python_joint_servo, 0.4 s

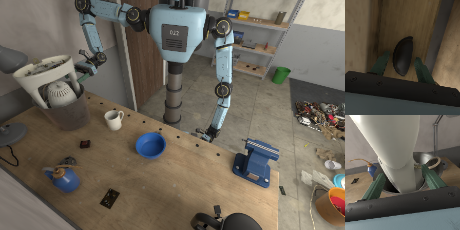R joints 42 103 -101 127 -60 -61 144, 335 -515 404, 96 -23 -15, -24 -97 0, 84. L joints 25 21 -108 26 -106 -66 -85, 417 224 49, 85 -52 -13, -11 7 -99, 58. Torso joints 467. Camera 969 153 882, -71 -11 -70, -20 98 5
right.servo_j([0.729, 1.806, -1.763, 2.218, -1.050, -1.062, 2.517])
right.gripper.move(0.084)
left.servo_j([0.439, 0.360, -1.885, 0.456, -1.842, -1.147, -1.477])
left.gripper.move(0.058)
torso.move(0.467)

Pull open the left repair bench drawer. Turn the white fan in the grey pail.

right.servo_j([0.729, 1.807, -1.763, 2.219, -1.052, -1.063, 2.519])
right.gripper.move(0.040)
left.servo_j([0.439, 0.359, -1.888, 0.452, -1.845, -1.150, -1.472])
left.gripper.move(0.008)
